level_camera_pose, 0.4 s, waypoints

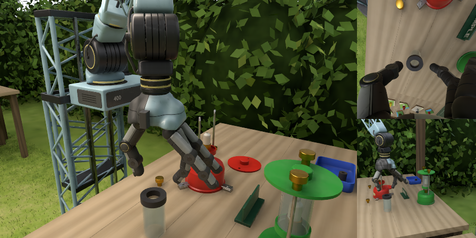R -44 275 485, 0 100 1, 95 1 -30, 68, tips 0 -47 176, 30 123 158, 0 45 178, -30 125 157. Camera 426, 0 31 95, 100 0 0
R489569371500600501595501470068t500500500i500500500m500500500r500500500

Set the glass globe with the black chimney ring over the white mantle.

R487574368500600501595500470069i500502499
